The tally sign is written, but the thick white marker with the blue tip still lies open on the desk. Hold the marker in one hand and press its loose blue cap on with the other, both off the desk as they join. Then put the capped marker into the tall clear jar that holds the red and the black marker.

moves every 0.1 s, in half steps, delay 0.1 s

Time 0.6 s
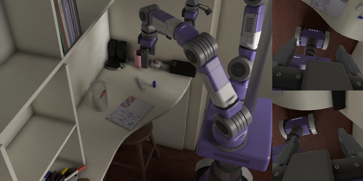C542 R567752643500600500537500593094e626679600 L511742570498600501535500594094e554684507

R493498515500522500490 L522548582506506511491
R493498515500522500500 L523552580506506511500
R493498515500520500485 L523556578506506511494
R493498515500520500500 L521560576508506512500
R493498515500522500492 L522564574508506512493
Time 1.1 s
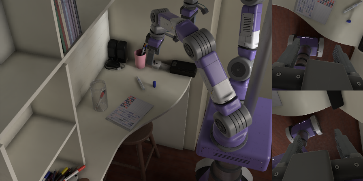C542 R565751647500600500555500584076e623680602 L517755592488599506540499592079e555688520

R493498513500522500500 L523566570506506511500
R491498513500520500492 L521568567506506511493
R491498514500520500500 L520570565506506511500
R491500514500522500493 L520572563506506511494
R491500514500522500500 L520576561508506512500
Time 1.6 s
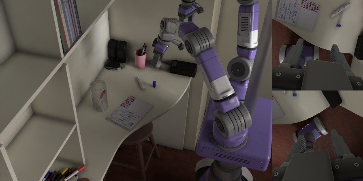C542 R562751651500600500572500569054e620681604 L523776613477596513546499589059e558696535

R491500513500520500492 L519578559508506512493
R491500513500520500500 L517578557506506511500
R491500514500522500494 L515580556506506511495
R491500514500522500500 L512582553506506511500
R491502513500520500500 L511584549506506511500
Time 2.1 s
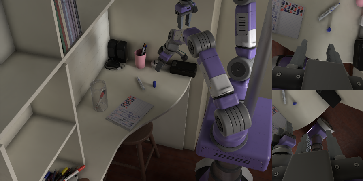C542 R560751655500600500585500552039e616682606 L528798629468592520551499586047e563708551

R489502512500520500500 L509584549508506510500
R489502512500522500500 L503586546508506512500
R489502512502520500500 L498582540506506511500
R492504511500518500497 L493572533504506509497
R493502507500514500497 L491554525505504507497
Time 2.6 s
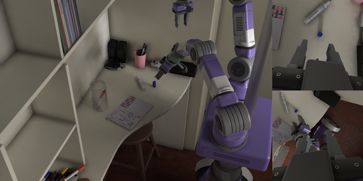C542 R557752658500600500594500535039e613683609 L529822641460588527555500583047e569728564

R495502503500508500500 L491536514503502505500
R498500502500504500497 L494516507
R500500500500502500497
L500500500
R500500500
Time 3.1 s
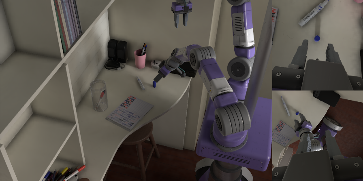C542 R556752659500600500596500529036e611684610 L528828644458586529557500582044e570737567

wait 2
L484534511502500500500
L467566522
L470566518
L479542512
L491520506
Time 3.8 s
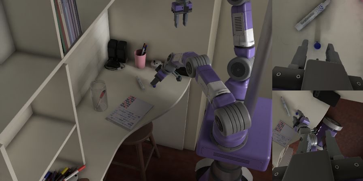C542 R556752659500600500596500529036e611684610 L523839648458586529556500583044e566751568

hold
hold
L500500500500500500460
L500500500500500500460
L500500500500500500460
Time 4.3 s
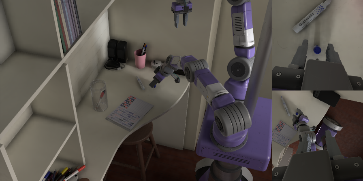C542 R556752659500600500596500529036e611684610 L521841648457586529557500582044e565756568

L500500500
L500500500500500500469
hold
hold
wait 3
R485504503 L498486498
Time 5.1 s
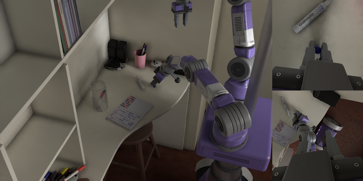C542 R556752659500600500596500529036e611684610 L521841648457586529557500582016e565756568

R468510506 L494468491
R445522507 L483448472
R427536506 L475436452
R422550505 L466432438
R424560503 L459438429
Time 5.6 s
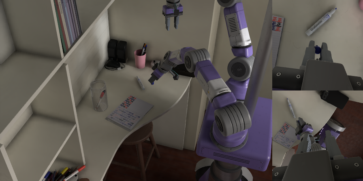C542 R543758661500600500596500529036e602688614 L517829641457585530557499582016e564740566

R427566499 L458440426
R432572494 L458442426498498500500
R438576492 L456440426498496500500
R445580491 L455440428e472434445
R449582490 L455438430500496500500e469438441
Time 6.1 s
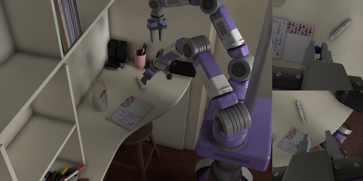C542 R525776660501600500596500529036e585698619 L507813622457586529556500583016e559716554

R451584488 L455436432e472442437
R454586487 L456430436
R458588487 L457426440498496500500
R462590486 L457422449
R466590487 L460418455500498500500
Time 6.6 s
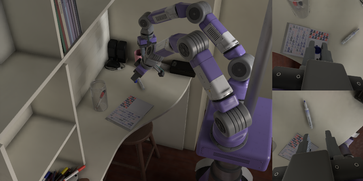C542 R511802656501600500596500529036e571712622 L493792602456586528553500585016e552700536

R470592486 L462410464500498500500
R474592487 L466408475
R480584490 L472414486
R485572493 L478426496
R493552496 L488446500
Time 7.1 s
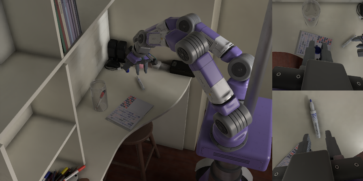C542 R504827653501600500596500529036e561728622 L484768595456586527552500585016e548692521

R498530500 L493466503
R500512500
R500504500 L500498502
hold
L500500500
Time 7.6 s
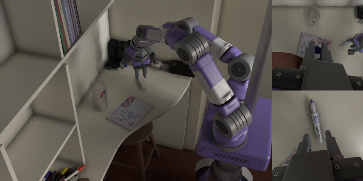C542 R503833652500600500596500529036e559733623 L483762595456586527552500585016e548691519

R500506502
R495534515
R491564527
R492566521
R496546509
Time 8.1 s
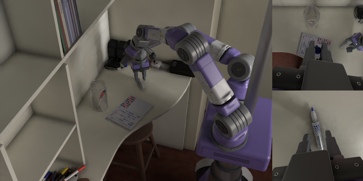C542 R502842656501600500596500529036e557742624 L483762595456586527552500585016e548691519

R500520502
R500506500
hold
R500500500500500500463
hold
hold
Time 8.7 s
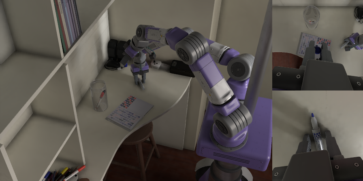C542 R502846657500600500596500529036e556748624 L483762595456586527552500585016e548691519

hold
hold
hold
hold
hold
R500484500
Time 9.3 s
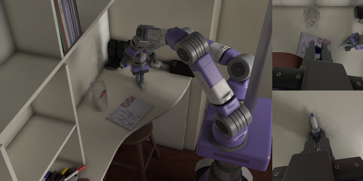C542 R502846657500600500596500529014e556748624 L483762595456586527552500585016e548691519

R498466498502498502500
R496442491505494507500
R493426486507488514500e524412501
R491430484510482520500
R491446482513480525500
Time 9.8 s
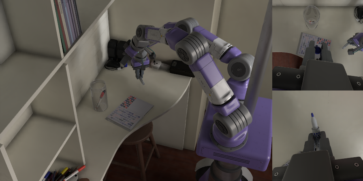C542 R501832655492600504593506535014e559734624 L483762595456586527552500585016e548691519

R488454479513480525500
R486458477513480525500
R489460475515478526500
R489460473515478527500
R487462473513480527500
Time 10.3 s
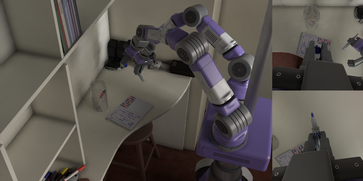C542 R498820648466593513580521555014e567715621 L483762595456586527552500585016e548691519

R486464471513480525500
R486466467515480526500
R487466465515478527500
R487466465513478527500
R485468462513480525500 L500500500
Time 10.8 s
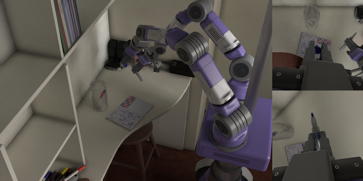C542 R494810639440579515560531574014e571705614 L483762595456586527552500585016e548691519

R486470460515480526500
R486470460515478527500
R486470458515478527500
R486472458515480527500
R488474457513480527500
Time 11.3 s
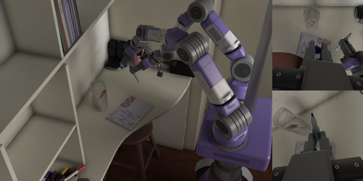C542 R490802628420559511536532588014e570701609 L483762595456586527552500585016e548691519

R487476454513478527500
R487476454515478527500
R489476455515480526500e483512493
R489478453513480525500e479514492
R489478451513478527500
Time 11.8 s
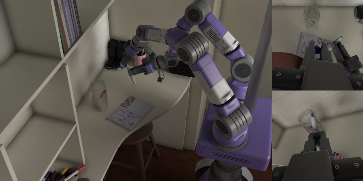C542 R487795615407536500510525596014e567703607 L483762595456586527552500585016e548691519

R489480453515478527500
R489482453515478527500
R489480451513478527500
R491482451513480525500
R493484456514482523500
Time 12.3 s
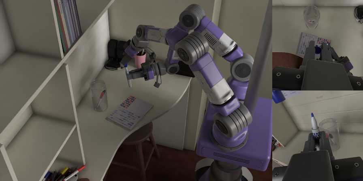C542 R484789602402512484485511598014e561709607 L483762595456586527552500585016e548691519

R493486462512484521500
R495492473507488514500
R499496484504494509500
R499498494501496504500
hold
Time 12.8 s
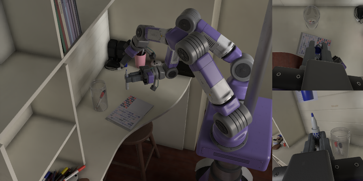C542 R483787594404500473473500596014e557714606 L483762595456586527552500585016e548691519

R500500500500500500500
hold
hold
L504506501
L506510501
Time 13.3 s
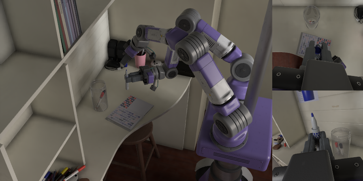C542 R483787594404500473473500596014e557714606 L483762595456586527552500585016e548691519

L506514501
L502518500
L500526500
L500530500
L500524498
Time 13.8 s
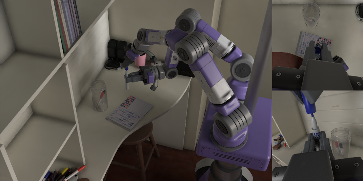C542 R483787594404500473473500596014e557714606 L484768595456586527552500585016e548692520

L501518496
L501512496
L502510500
L499508504
L498508508
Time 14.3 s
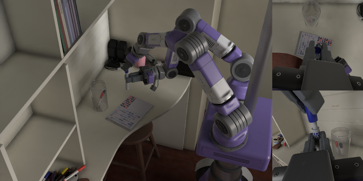C542 R483787594404500473473500596014e557714606 L483771595456585528552500585016e548692521

L498510508
L499510506
R500500498 L500506502
L502506498
hold
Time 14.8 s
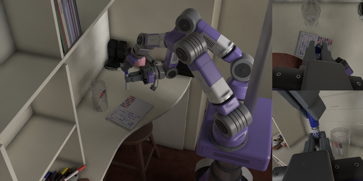C542 R483787594404500473473500596014e557714606 L483773596456586527552500585016e547694523

hold
hold
L500510500
L500520498
L500526498
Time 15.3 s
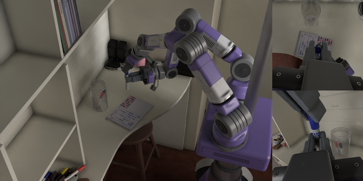C542 R483787594404500473473500596014e557714606 L483775596456585527552500585016e547694523

L500532498
L501532496
L501532496
hold
hold
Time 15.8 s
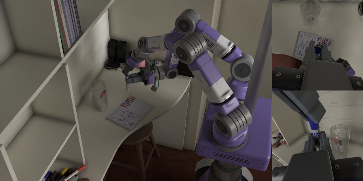C542 R483789594404503473473500596014e557715606 L484777596455585528553499585016e547694524

hold
L501516496
L501506496
L500500498
L500498498
L500498500
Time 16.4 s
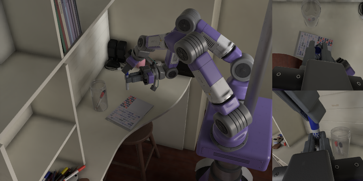C542 R483787594404500473473500596014e557714606 L483775596455585528552500585016e548693523

L500500500
hold
hold
R500502500500500500525
hold
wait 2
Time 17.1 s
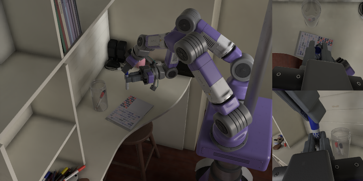C542 R483786594404500473473500596021e557714606 L483775596456585527552500585016e548693523

L500498500
hold
R504502501 L496496499
R511502504 L486494499500500502500
R523500507500500500508 L471488502502500502500
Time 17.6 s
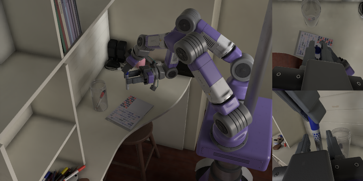C542 R483787594404500473473500596039e557714606 L483774595456586527552500585016e547694523

R537498509 L453484509503502505500
R546498513500500500514e513490509 L437482518503504507500
R550498514 L425482526503504507500
R548496514500500500512 L419488529503504507500
R550494516 L416494530503506507500
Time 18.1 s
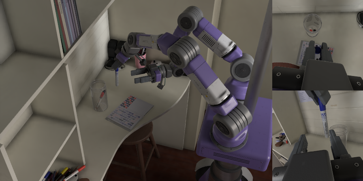C542 R494786597404500473473500596053e560712609 L469770599453583530554501584016e540700525

R548494514500500500505 L422502531503506507500
R541494510 L429508527503504507500
R531494508 L447510520503502507500
R521494506 L467510512503502505500
R512496502 L482504507
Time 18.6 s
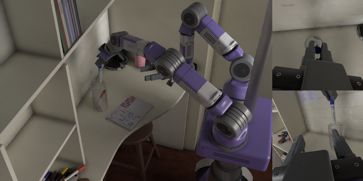C542 R505785600404500473473500596065e565710613 L449771606450580533557502582016e530719532

hold
L498500502
L500500500
R500500500
hold
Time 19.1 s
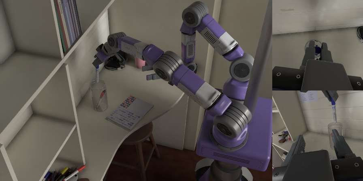C542 R507784601404500473473500596065e566709613 L447772607450579534558502581016e529722533

hold
L507510495
L512524492498502500500
L503550496498506500500
L491576502498506500500
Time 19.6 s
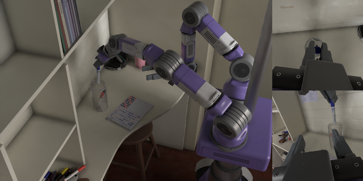C542 R507784601404500473473500596065e566709613 L449775606450580534559502581016e529720532

L486592507498506498500
L486590509498506498500
L488586508
L489582506
L491570504
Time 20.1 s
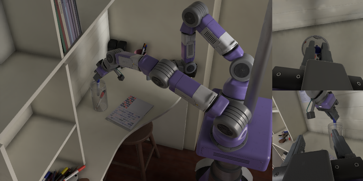C542 R507784601404500473473500596065e566709613 L446795608453581535563503578016e525734535

L493554503
L496534501
L498522502
hold
hold
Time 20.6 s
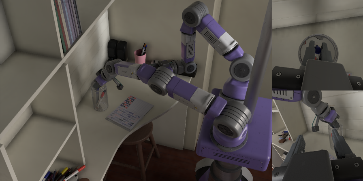C542 R507784601404500473473500596065e566709613 L444811608453581535563503578016e524745537

L500498500
hold
L500500500500500500510
L500500500500500500506
hold
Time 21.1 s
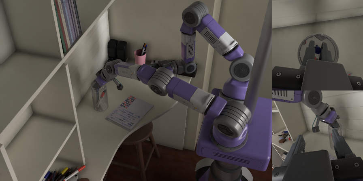C542 R507784601404500473473500596065e566709613 L444811609453581535563503578017e524746538

hold
L500498500
L502490498
L509476496
L516454489
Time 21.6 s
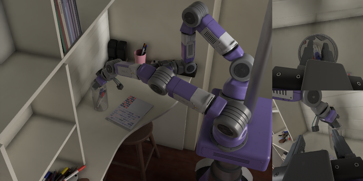C542 R507784601404500473473500596065e566709613 L444810608453581535562503578022e524744537

L522436484500500500503
L524428480
L526426483500502500526
L522432484
L519442487498500500530e511454478
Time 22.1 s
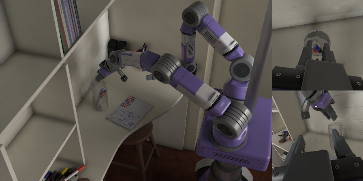C542 R507784601404500473473500596065e566709613 L450791604452580536563503578033e527724532

L514460491
L507476493
hold
L500498500
L500500500
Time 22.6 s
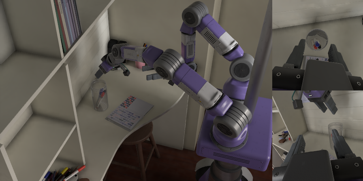C542 R507784601404500473473500596065e565709613 L453784602452581535563503578056e529716528

hold
hold
hold
hold
hold
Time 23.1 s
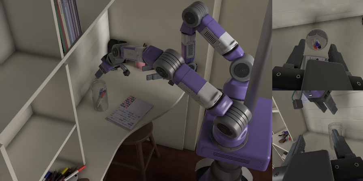C542 R507784601404500473473500596065e566709613 L453784602453581535563503578056e529716528

hold
hold
hold
hold
hold
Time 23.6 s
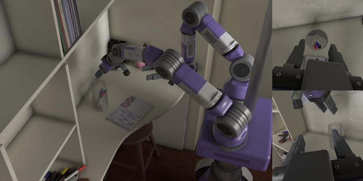C542 R507784601404500473473500596065e566709613 L453784602453581535563503578056e529716528

done
